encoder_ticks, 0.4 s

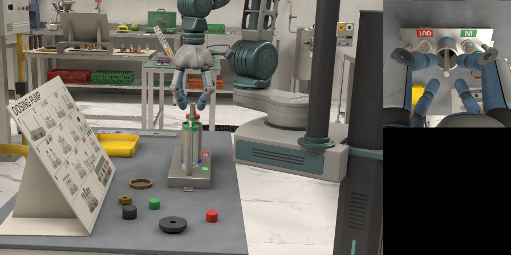R joints 20 -91 -16 135 0 61 -3, 292 161 199, 0 0 -100, 28 96 0, 47, tips 0 -34 157, 32 0 158, 0 33 157, -32 0 157. Torso joints 593. Base. Camera -407 1343 463, 49 -84 -24, -86 -51 3
2277,1014,1870,3579,2049,2745,2013,47,0,-34,157,32,0,158,0,33,157,-32,0,157,593,0,0,2048

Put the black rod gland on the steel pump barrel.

2222,1006,1871,3497,2049,2827,2076,68,0,-44,157,44,0,157,0,44,157,-44,0,157,593,0,0,2048
